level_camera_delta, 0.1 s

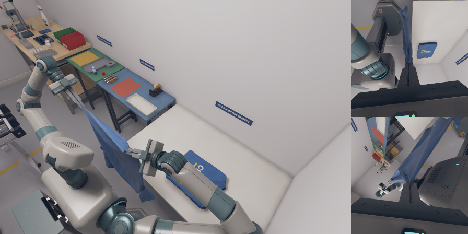R -194 712 443, -73 48 48, -26 45 -85, 3. L -493 708 717, 53 75 -39, 59 0 81, 3. Base. Camera 1276, 0 74 67, 100 0 0

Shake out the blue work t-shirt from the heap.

R499499499500500500497 L499499499500500500497 B507500500
